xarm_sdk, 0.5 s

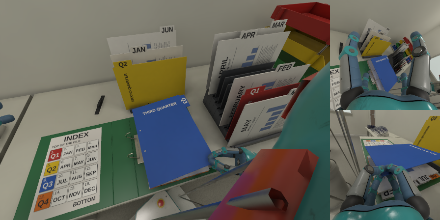R 135 -235 816, 73 67 -12, 47 -63 -62, 0, tips 0 -5 121, 6 0 123, 0 8 122, -6 0 122. L 450 90 1075, 31 -93 -18, 6 -17 98, 126, tips 0 73 123, 73 0 123, 0 -73 123, -73 0 123. Base. Head -40 52. Camera 133 -48 1215, 47 -40 -79, -64 -77 0
right.set_servo_cartesian([134.5, -234.9, 816.4, -101.0, -51.0, -39.0])
right.set_gripper_position(0)
right.move_thumb(0.0, -5.4, 121.2)
right.move_index(5.6, 0.0, 122.7)
right.move_middle(0.0, 7.7, 122.3)
right.move_ring(-6.5, 0.0, 122.0)
left.set_servo_cartesian([449.9, 90.0, 1074.6, 100.5, 0.2, 18.2])
left.set_gripper_position(850)
left.move_thumb(0.0, 72.7, 123.1)
left.move_index(72.8, 0.0, 123.1)
left.move_middle(0.0, -72.8, 123.1)
left.move_ring(-72.8, 0.0, 123.1)
base.move(0.0, 0.0, 0.0)
head.move(-40.0, 51.9)

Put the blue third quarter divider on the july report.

right.set_servo_cartesian([133.9, -230.9, 812.1, -102.7, -51.5, -40.2])
right.move_thumb(0.0, 21.7, 97.3)
right.move_index(-32.3, 0.0, 80.7)
right.move_middle(0.0, -30.2, 81.8)
right.move_ring(30.5, 0.0, 81.6)
left.set_servo_cartesian([450.0, 90.1, 1074.7, 100.5, 0.2, 18.2])
